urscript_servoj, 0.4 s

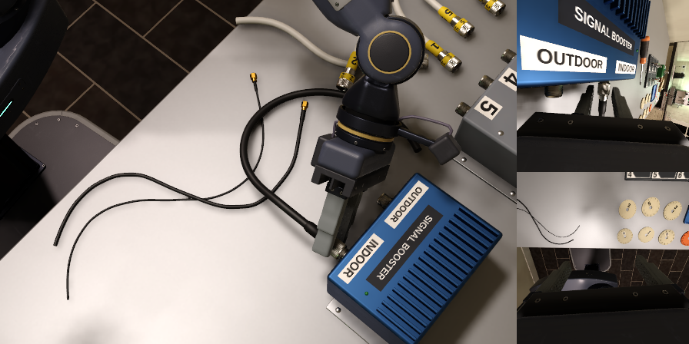R joints -40 6 -20 97 -17 85 23, 375 -176 303, 0 0 -100, 0 -100 0, 110. L joints 31 65 37 63 0 54 -16, 640 151 44, 18 -77 -61, -7 -63 78, 30. Torso joints 527. Camera 754 -35 780, -29 26 -92, 81 58 -9
servoj([-0.6956, 0.0987, -0.3411, 1.6855, -0.2959, 1.4913, 0.3958]) # right
rq_move(0) # right
servoj([0.5468, 1.1415, 0.6475, 1.1036, -0.0018, 0.9352, -0.2749]) # left
rq_move(185) # left
set_torso([0.527])

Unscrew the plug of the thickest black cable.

servoj([-0.6947, 0.0992, -0.3417, 1.6850, -0.2957, 1.4909, 0.3948]) # right
servoj([0.4065, 1.0325, 0.4986, 1.1761, -0.1205, 0.8371, -0.1491]) # left
